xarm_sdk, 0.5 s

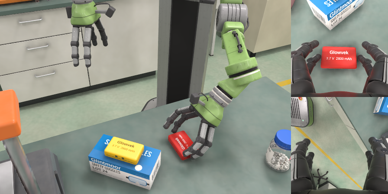R 623 -115 210, 5 7 -100, 98 16 6, 126, tips 18 -74 147, 18 74 147, -18 74 147, -18 -74 147. L 714 206 35, 48 -48 -73, -70 -71 0, 96, tips 18 58 147, 18 -54 147, -18 -54 147, -18 55 147. Camera 1250 314 601, -74 -30 -61, -37 93 -1
right.set_servo_cartesian([622.6, -115.1, 210.1, 176.8, -3.3, 99.7])
right.set_gripper_position(850)
right.move_thumb(18.4, -73.8, 146.7)
right.move_index(18.4, 73.6, 146.7)
right.move_middle(-18.4, 73.6, 146.7)
right.move_ring(-18.4, -73.6, 146.7)
left.set_servo_cartesian([713.8, 206.2, 34.8, 179.8, -43.2, -44.6])
left.set_gripper_position(649)
left.move_thumb(18.4, 58.2, 147.0)
left.move_index(18.4, -54.1, 146.8)
left.move_middle(-18.4, -53.7, 146.6)
left.move_ring(-18.4, 54.6, 146.8)

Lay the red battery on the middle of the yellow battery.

right.set_servo_cartesian([622.2, -114.9, 210.2, 176.7, -3.4, 99.7])
left.set_servo_cartesian([713.3, 206.4, 32.3, 180.0, -43.2, -44.7])
left.set_gripper_position(403)
left.move_thumb(18.4, 39.9, 148.0)
left.move_index(18.4, -22.7, 144.8)
left.move_middle(-18.4, -22.4, 144.5)
left.move_ring(-18.4, 23.9, 144.7)
